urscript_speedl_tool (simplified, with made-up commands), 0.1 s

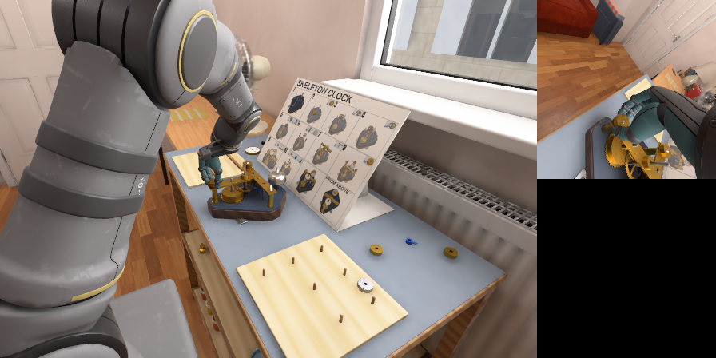R -129 338 577, 1 100 -1, -67 1 75, 18, tips 12 22 104, 20 52 105, 5 54 105. Base. Camera 428, 0 50 87, 100 -1 0

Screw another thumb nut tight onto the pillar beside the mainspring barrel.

speedl(in_tool([0.002, -0.015, 0.001, 0.09, -0.01, 1.55]), a=5)
rq_move(244)
set_thumb([0.000, 0.000, 0.000])
set_index([0.000, 0.000, 0.000])
set_middle([0.000, 0.000, 0.000])
set_base([0.000, 0.000, 0.00])
